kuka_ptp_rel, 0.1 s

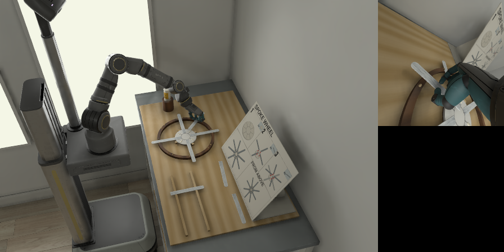R joints -53 40 -44 103 -13 29 76, 538 60 45, 1 1 -100, 71 -70 0, 6, tips 15 25 91, 16 50 92, 5 38 53. Torso joints 521. Base. Camera 199 -1287 1330, 16 71 -69, 97 -23 -2

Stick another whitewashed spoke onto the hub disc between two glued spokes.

GRIP(0.0)
